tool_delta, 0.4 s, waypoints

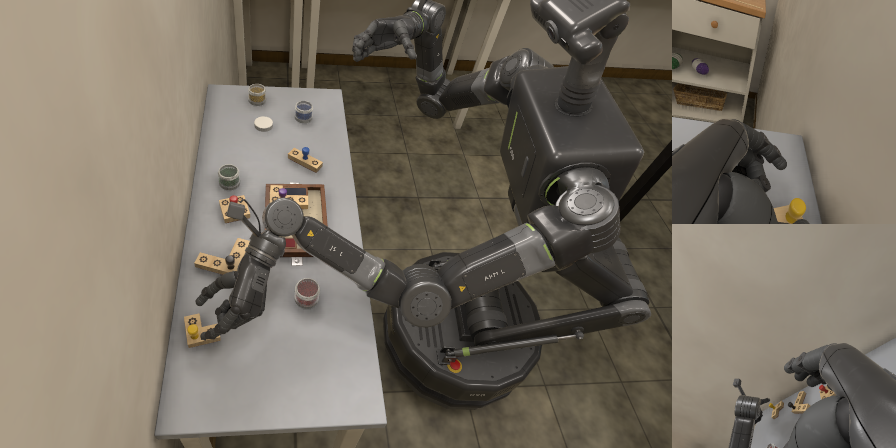R 165 552 937, -7 6 -100, -100 -3 6, 96, tips 15 -12 123, 21 106 124, 4 106 125, -13 107 122, -28 104 102. L -155 768 390, -75 62 -23, -30 0 96, 34, tips 15 -13 124, 15 -81 126, 6 -44 74, -10 -40 66, -21 -39 60. Camera 851, 8 78 62, 100 -10 0

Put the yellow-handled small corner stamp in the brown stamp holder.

R500500500 L483500537500500500489t500492500i500510500m500500501r500500500l500500500
